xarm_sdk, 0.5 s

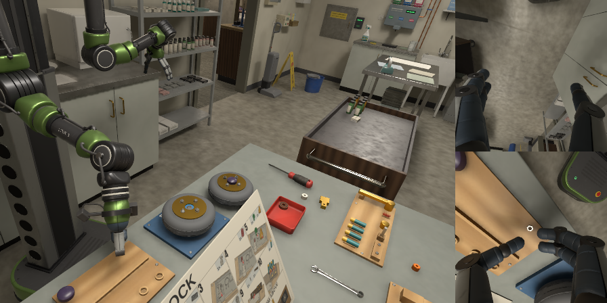R 499 -379 36, -1 0 -100, -55 83 0, 18, tips 0 -18 129, 12 17 130, -12 17 130. L 166 549 194, 4 13 -99, -98 17 -1, 126, tips 0 75 145, 12 -74 147, -12 -74 147. Base. Camera 816 -837 648, -14 85 -50, 97 23 12
right.set_servo_cartesian([498.6, -378.7, 36.1, 179.9, -0.4, -146.4])
right.set_gripper_position(123)
right.move_thumb(0.0, -18.3, 129.0)
right.move_index(11.5, 16.9, 130.4)
right.move_middle(-11.5, 17.2, 130.5)
left.set_servo_cartesian([166.3, 549.3, 193.7, -179.3, 7.9, -99.8])
left.set_gripper_position(850)
left.move_thumb(0.0, 75.2, 145.4)
left.move_index(11.5, -74.1, 146.5)
left.move_middle(-11.5, -74.1, 146.5)
base.move(0.0, 0.0, 0.0)

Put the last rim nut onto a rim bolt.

right.set_servo_cartesian([498.8, -378.7, 21.8, 180.0, -0.1, -146.3])
right.set_gripper_position(124)
right.move_thumb(0.0, -18.3, 128.9)
right.move_index(11.5, 17.0, 130.3)
right.move_middle(-11.5, 17.3, 130.4)
left.set_servo_cartesian([166.1, 549.5, 193.7, -179.2, 7.9, -99.8])
base.move(-0.1, 0.0, 0.0)
